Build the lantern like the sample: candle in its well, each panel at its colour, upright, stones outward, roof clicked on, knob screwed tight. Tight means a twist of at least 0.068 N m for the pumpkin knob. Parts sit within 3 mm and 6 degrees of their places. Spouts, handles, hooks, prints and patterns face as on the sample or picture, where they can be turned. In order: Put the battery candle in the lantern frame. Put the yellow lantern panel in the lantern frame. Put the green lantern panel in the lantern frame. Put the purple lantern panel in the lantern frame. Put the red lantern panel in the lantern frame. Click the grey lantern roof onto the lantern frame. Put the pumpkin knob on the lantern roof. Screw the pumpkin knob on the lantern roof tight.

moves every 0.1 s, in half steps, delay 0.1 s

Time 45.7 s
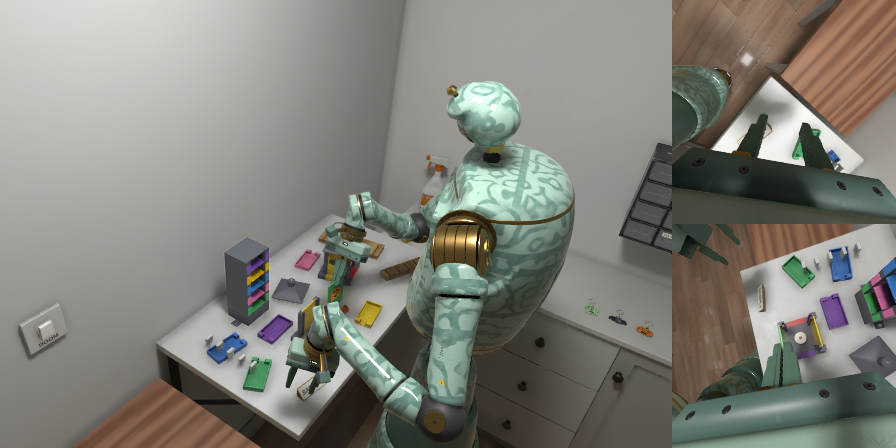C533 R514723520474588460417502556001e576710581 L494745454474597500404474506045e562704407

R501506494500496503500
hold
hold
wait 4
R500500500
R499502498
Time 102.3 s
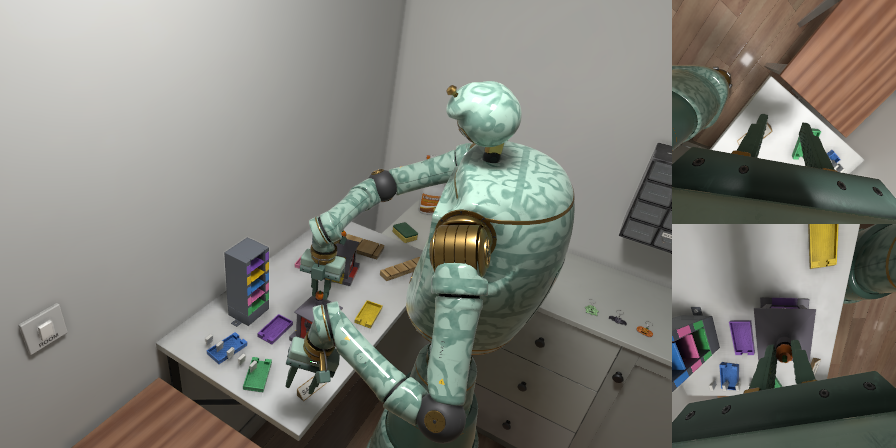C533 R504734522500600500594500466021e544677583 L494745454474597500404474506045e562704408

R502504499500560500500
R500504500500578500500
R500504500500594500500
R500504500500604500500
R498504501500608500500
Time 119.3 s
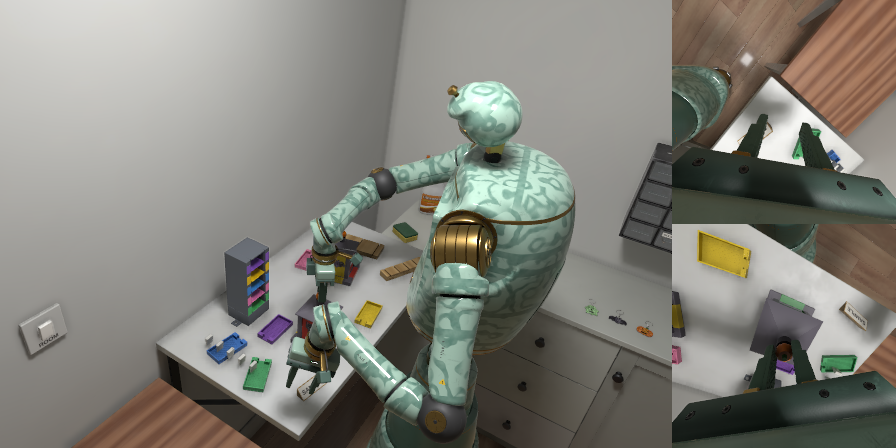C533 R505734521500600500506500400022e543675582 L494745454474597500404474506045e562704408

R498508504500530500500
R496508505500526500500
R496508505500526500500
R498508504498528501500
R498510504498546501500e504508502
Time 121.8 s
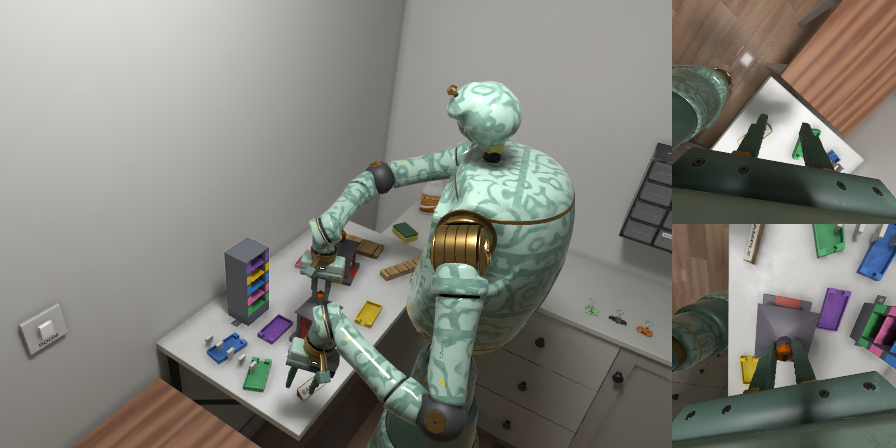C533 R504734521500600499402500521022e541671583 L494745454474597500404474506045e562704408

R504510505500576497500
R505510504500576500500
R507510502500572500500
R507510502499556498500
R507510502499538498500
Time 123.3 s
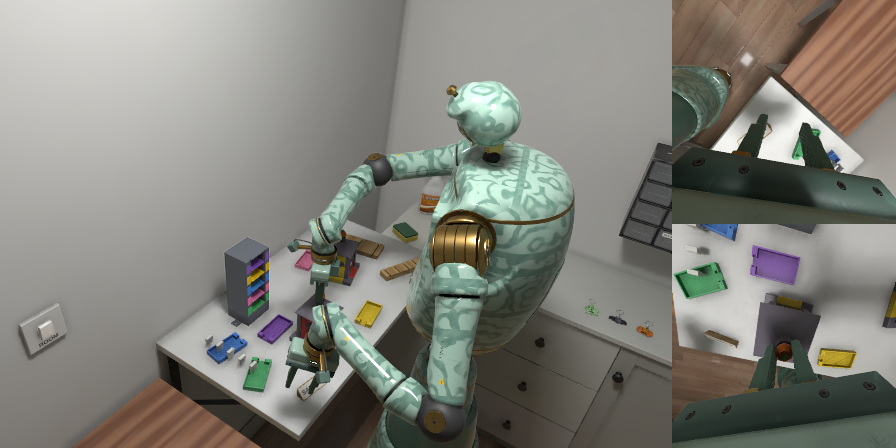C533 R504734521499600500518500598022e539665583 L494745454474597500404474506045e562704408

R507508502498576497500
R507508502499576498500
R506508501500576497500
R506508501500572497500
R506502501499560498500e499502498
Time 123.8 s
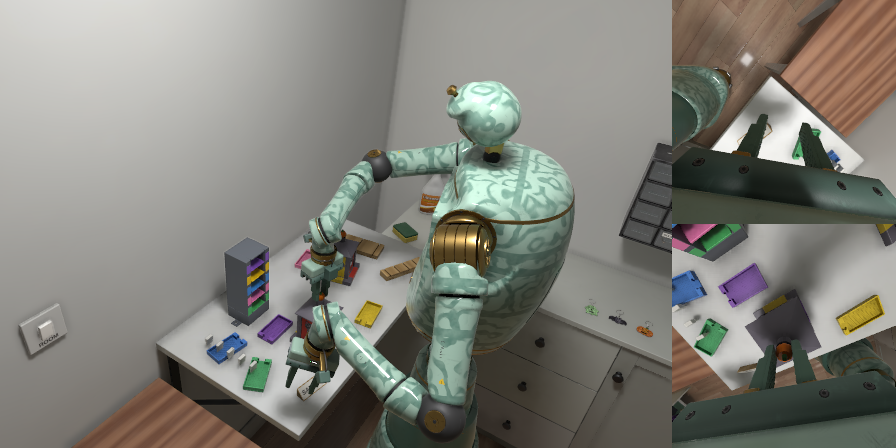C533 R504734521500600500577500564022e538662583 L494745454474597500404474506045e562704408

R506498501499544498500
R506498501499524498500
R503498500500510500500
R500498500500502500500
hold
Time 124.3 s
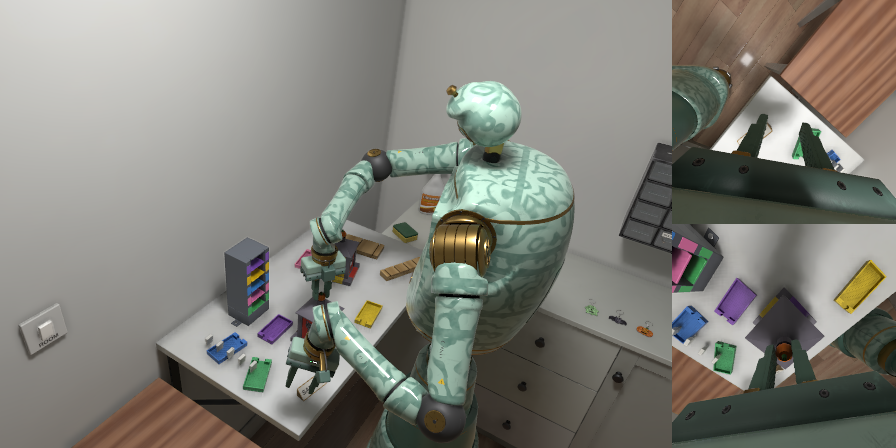C533 R505734521500600500591500541022e538661583 L494745454474597500404474506045e562704408

hold
hold
hold
R503496500
hold
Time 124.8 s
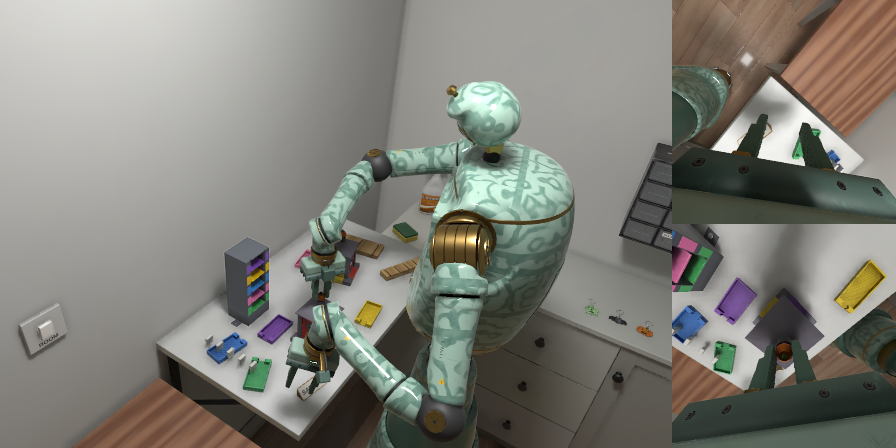C533 R505734521500600500591500541022e538661583 L494745454474597500404474506045e562704408

hold
hold
hold
R502496499500500500516
hold
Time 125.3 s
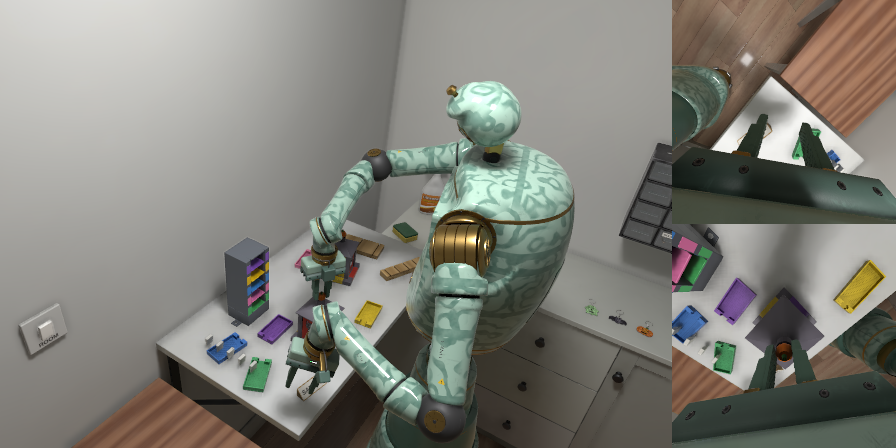C533 R505734521500600500591500541025e538661583 L494745454474597500404474506045e562704408

R500498500
hold
R500500500500488500500
R502500499500466500500
R503500500500438500500
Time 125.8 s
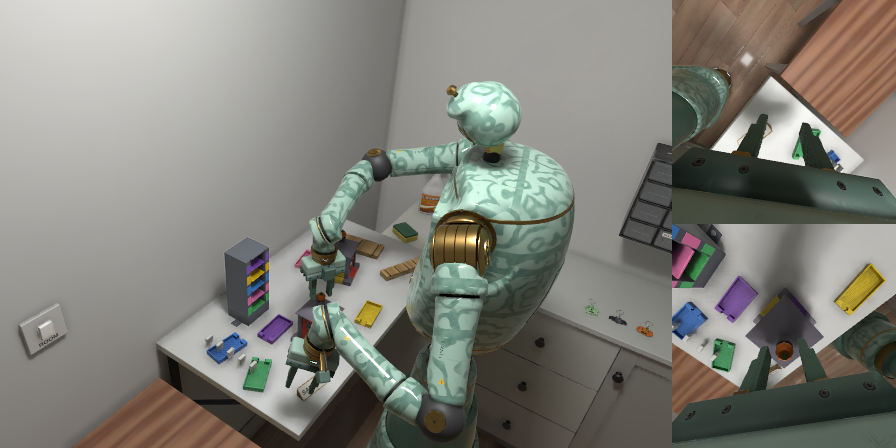C533 R505734521500600500588500547038e538661583 L494745454474597500404474506045e562704408

R501500502501412502500
R501500502501396502500
R500500500501390502500
R500500500501390502500
R500500500500392500500
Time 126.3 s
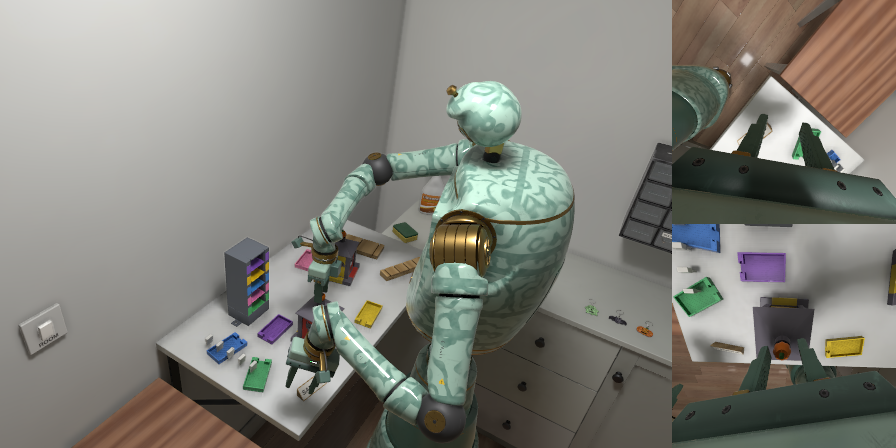C533 R505734521500600500521500598038e539664584 L494745454474597500404474506045e562704408

R501500502501390502500
R501500502501390502500
R502500499503390500500
R500500500503390500500
R500500500501390502500
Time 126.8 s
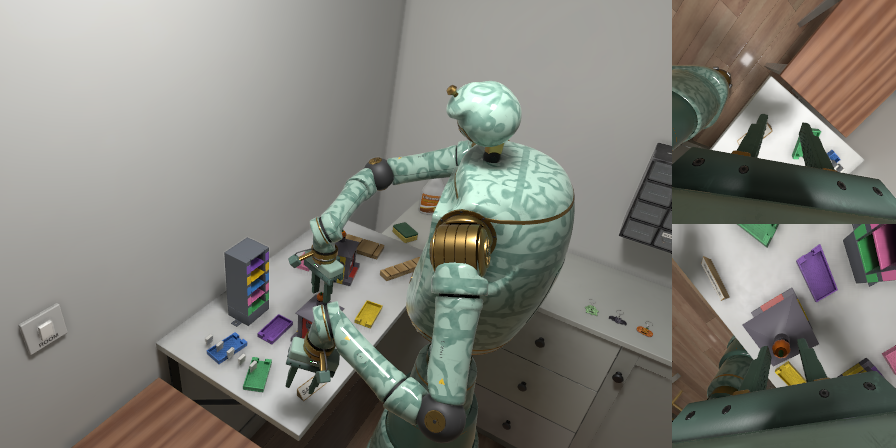C533 R505734521500600500428500569038e541668583 L494745454474597500404474506045e562704408

R501500502500390500500
R501498502500392500500
R500500500501392502500
R502500499501390502500
R502498499501392502500
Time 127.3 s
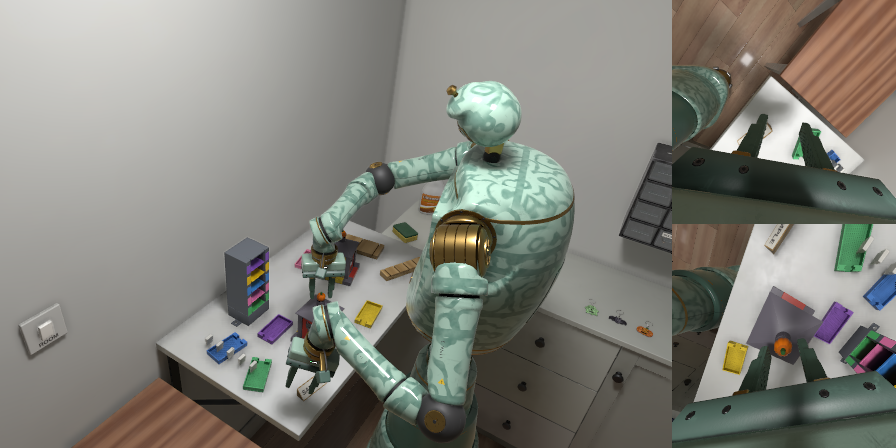C533 R505734521500600500403500474038e542671583 L494745454474597500404474506045e562704408

R500500500501404502500e506518495
R500500500500424500500
R501500502500450500500
hold
R500500500500496500500
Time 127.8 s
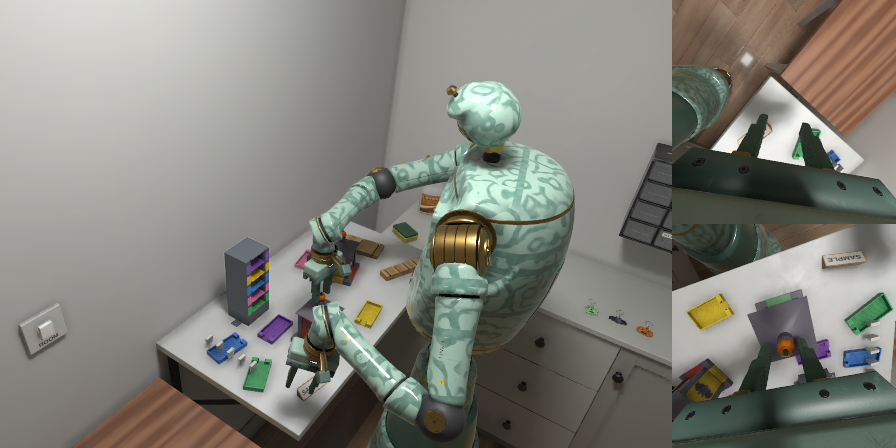C533 R505734521500600500442500418038e543675583 L494745454474597500404474506045e562704408

hold
hold
R502498499500500500476
hold
hold
hold
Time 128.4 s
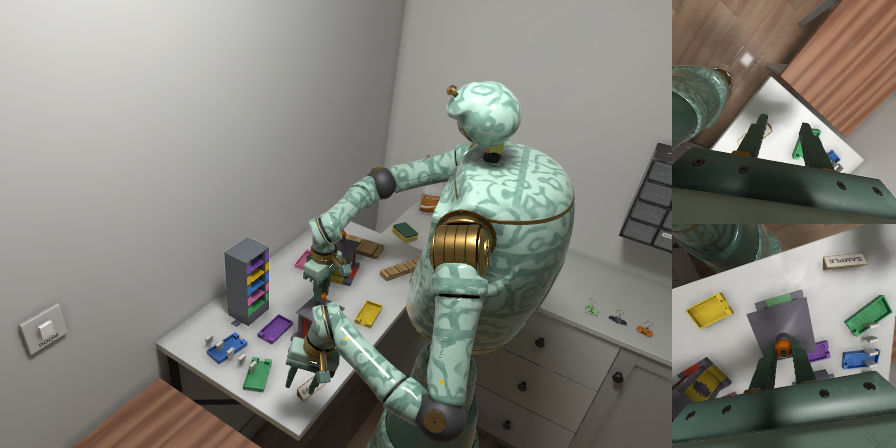C533 R505734521500600500443500418022e543675582 L494745454474597500404474506045e562704408

R501502502500508500500
R501506502500524500490
R501508502500544500500
R500500500500500500500
hold
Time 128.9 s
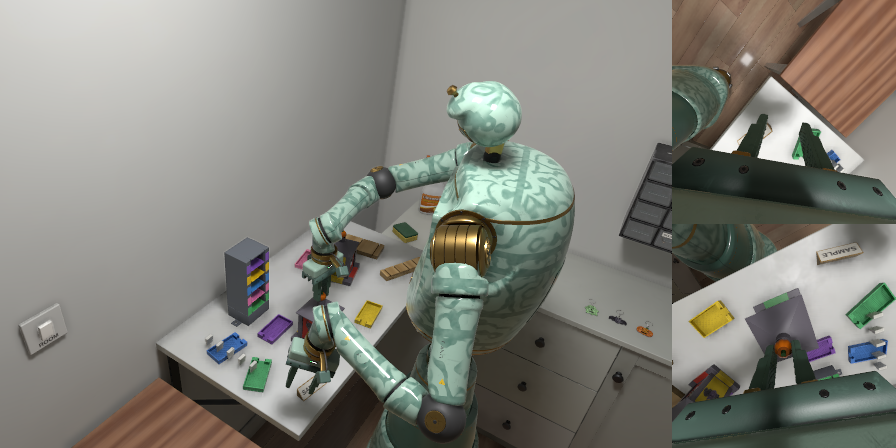C533 R505734521501600500434501425022e543674582 L494745454474597500404474506045e562704408

hold
hold
hold
hold
R500504503500504503500
R500508503500510503500
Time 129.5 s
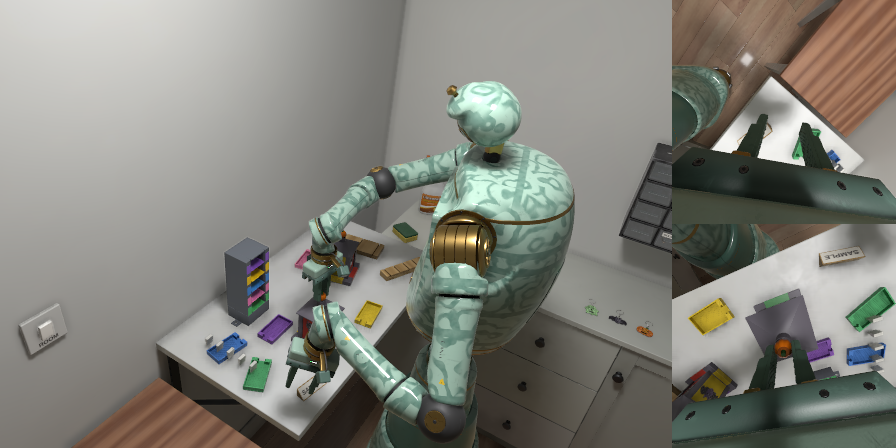C533 R505734521501600500436501423022e543674582 L494745454474597500404474506045e562704408

R500508503500520503500
R500508503500526503500
R500508503498530501500
R500508503498530501500
R500508503500520503500
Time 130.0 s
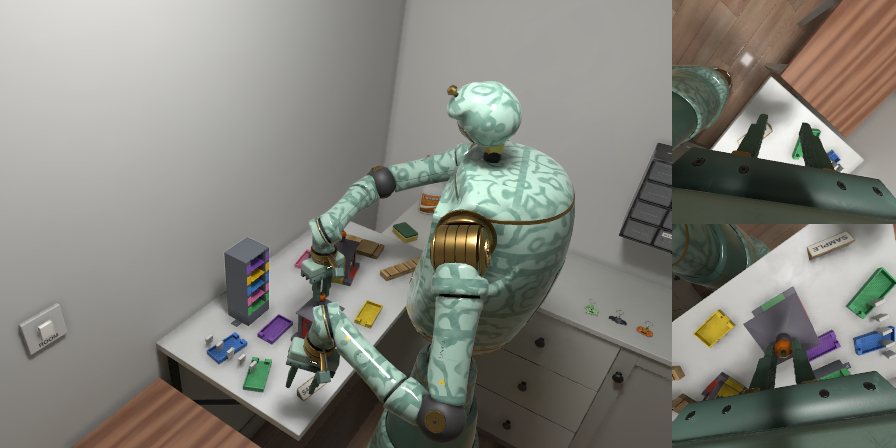C533 R505734521501600500423500437022e543674582 L494745454474597500404474506045e562704408

hold
hold
R500506500
R500504500
R500502500
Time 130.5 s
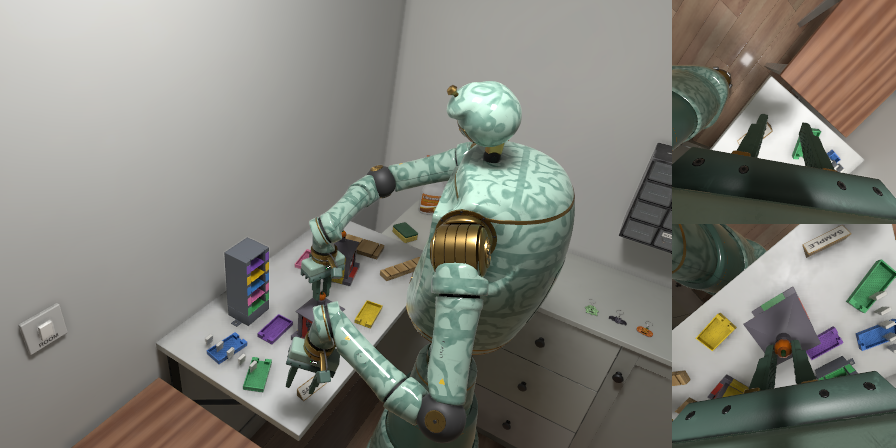C533 R505734521500600500420500440022e543674583 L494745454474597500404474506045e562704408

R500502500500506503518
hold
hold
R500498500
R500496500500500500500
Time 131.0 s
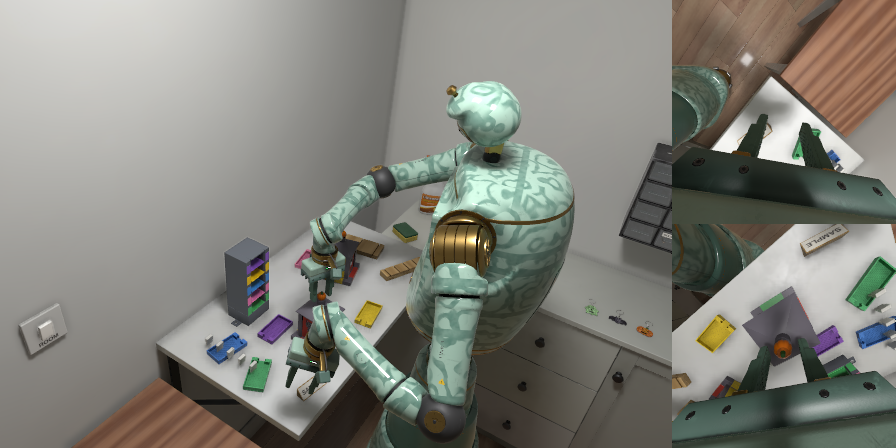C533 R505734521499600500419500442040e543674583 L494745454474597500404474506045e562704408

R500486500
R501474502
R504462505498496504500
R506456508496492508500
R509456516493484518500
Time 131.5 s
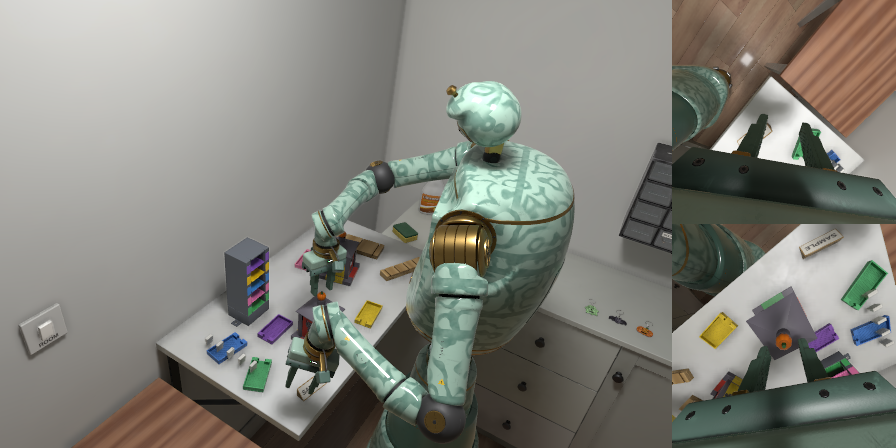C533 R505728522498600499420497440040e542671585 L494745454474597500404474506045e562704408

R514458525491476527500
R518462534491470537500
R521468537493466543500
R521472534494466542500e556530573
R517474529496470538500
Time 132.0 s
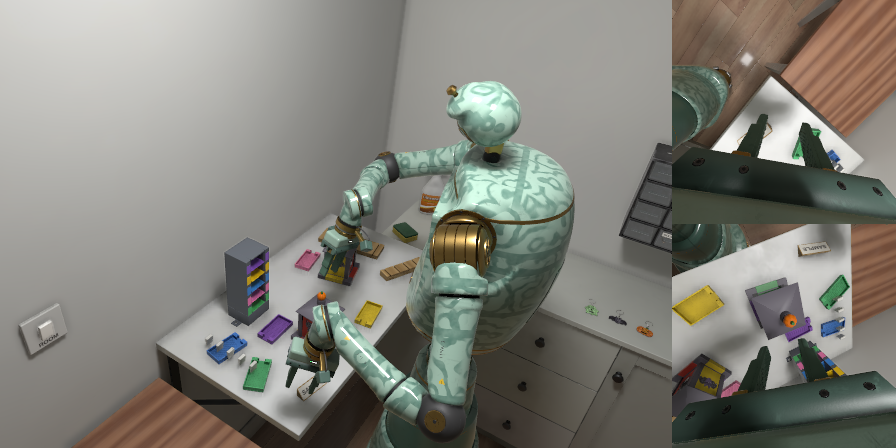C533 R509718530469594487443470424040e549672603 L494745454474597500404474506045e562704408

R514482522499480528500
R509488516499488518500
R503494508499494508500
hold
hold
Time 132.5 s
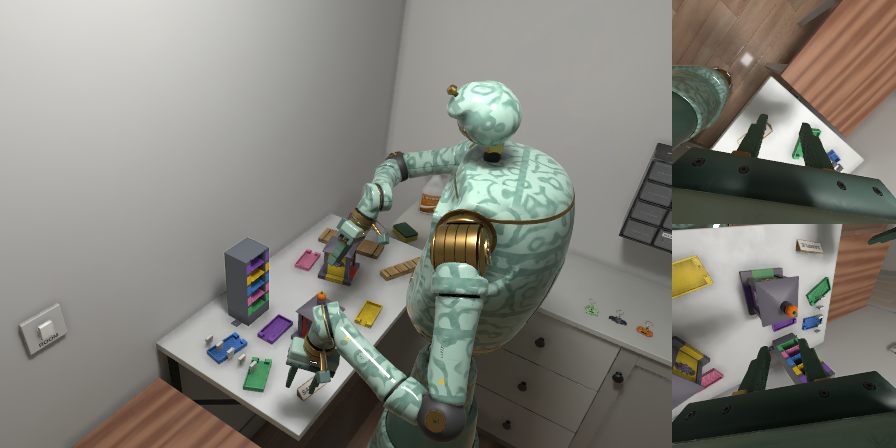C533 R512714534454586480461459417040e559676613 L494745454474597500404474506045e562704408

hold
hold
hold
R500502500
hold
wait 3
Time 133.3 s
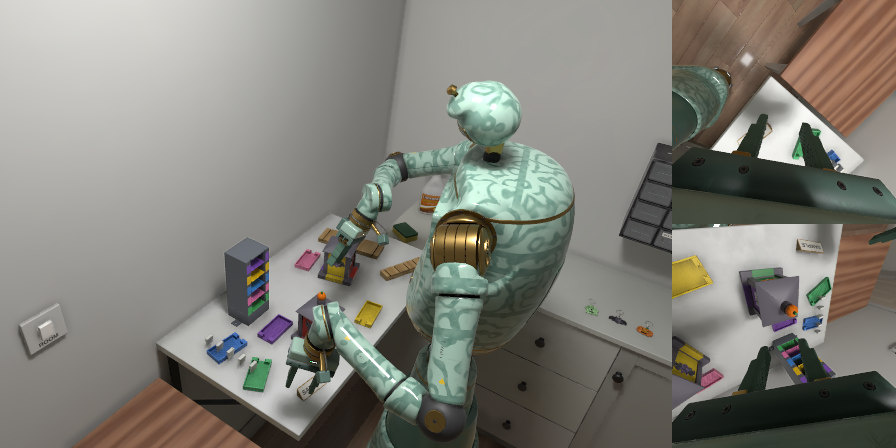C533 R512714534454586480461460417040e559676613 L494745454474597500404474506045e562704408

hold
hold
hold
hold
hold
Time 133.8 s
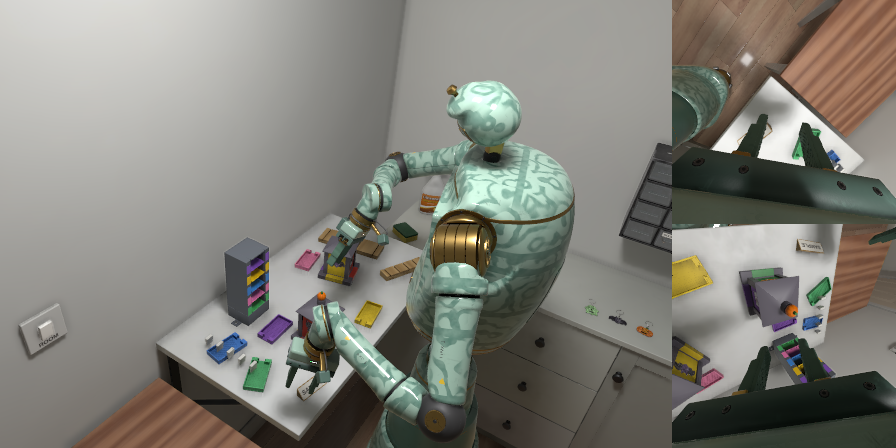C533 R512714534454586480461460417040e559676613 L494745454474597500404474506045e562704408

done
